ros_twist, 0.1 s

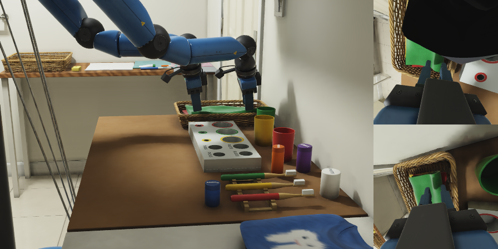R 706 -225 77, 34 23 -91, -45 -81 -37, 26. L 550 -137 77, 31 18 -94, -47 -83 -31, 26. Base. Camera -384 -1379 447, 56 78 -27, 81 -58 0

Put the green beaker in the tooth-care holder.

right_twist: {linear: {x: -0.026, y: -0.006, z: 0.079}, angular: {x: -0.01, y: 0.05, z: 0.00}}
right_gripper: {position: 0.026}
left_twist: {linear: {x: -0.023, y: -0.002, z: 0.079}, angular: {x: -0.04, y: 0.02, z: 0.00}}
left_gripper: {position: 0.026}
cmd_vel: {linear: {x: 0.000, y: 0.000}, angular: {z: 0.00}}
